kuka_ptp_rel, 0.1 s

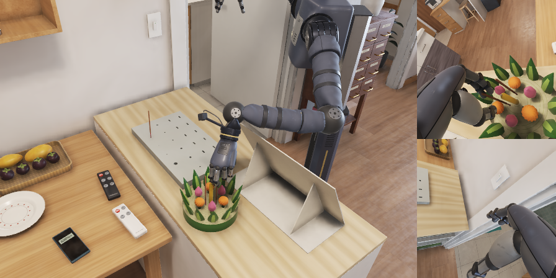R joints 145 56 -113 136 92 -78 78, 402 -181 455, 0 0 -100, 100 0 0, 96, tips 15 -12 123, 21 106 124, 4 106 125, -13 107 122, -28 104 102. L joints -7 60 14 95 27 -85 70, 419 634 160, -2 -3 -100, -29 -96 3, 20, tips 15 -29 124, 24 -65 126, 6 -65 125, -10 -40 66, -22 -39 59. Torso joints 821. Base. Camera 412 1485 959, 4 -80 -60, -100 -6 2

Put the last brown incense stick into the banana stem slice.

L: PTP_REL {A1 -0.25, A2 -0.06, A3 0.19, A4 0.78, A5 -0.05, A6 -0.56, A7 0.31}
L: GRIP(20.6)
